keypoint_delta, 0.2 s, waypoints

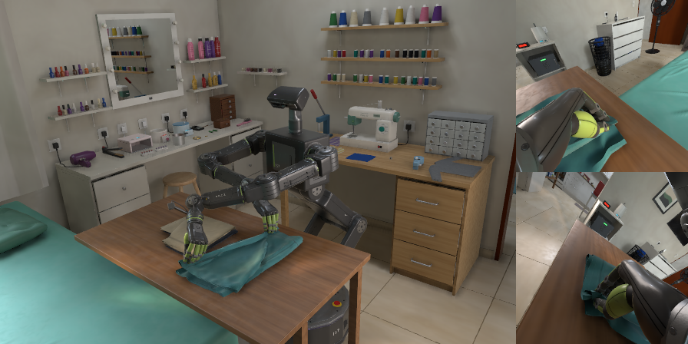R 26 831 1568, 14 97 -22, 55 -26 -79, 2, tips 14 30 124, 21 46 124, 2 48 126, -13 48 122, -27 49 109. L -307 802 1307, -35 88 -33, -52 11 85, 0, tips 12 -37 126, 20 -51 126, 3 -52 126, -13 -47 122, -28 -49 110. Base. Camera 1644, -2 34 94, 100 5 0

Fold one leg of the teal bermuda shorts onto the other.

R494502506502499496498501504t504527490i498486493m503491495r500500500l499501500 L482512516500500500500500500t504477492i499512495m501505497r500500499l500500500 B500500500
